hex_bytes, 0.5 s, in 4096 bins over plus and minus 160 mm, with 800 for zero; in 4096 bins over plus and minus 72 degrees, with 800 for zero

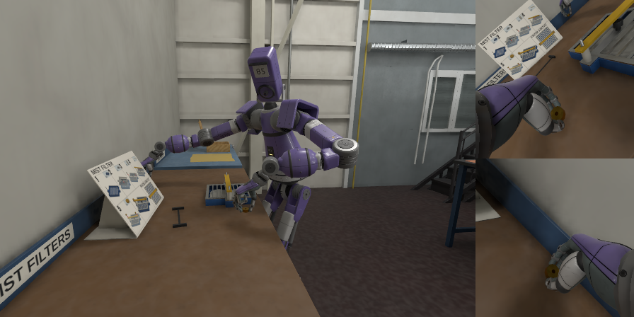R -579 411 1435, 0 100 0, -94 0 -35, 24, tips 15 26 124, 24 65 125, 6 64 125, -10 43 56. L 31 410 963, 0 100 0, 99 0 -17, 24, tips 15 -24 124, 24 -64 125, 6 -63 125, -10 -43 56. Base. Camera 465, 0 19 98, 100 0 0

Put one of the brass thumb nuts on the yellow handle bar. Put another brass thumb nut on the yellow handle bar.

7F87FF805804806800E748008008008008008008008008008008008007FC7FF807800800800E6D8008008008008008008008008008008008007F380E7F9
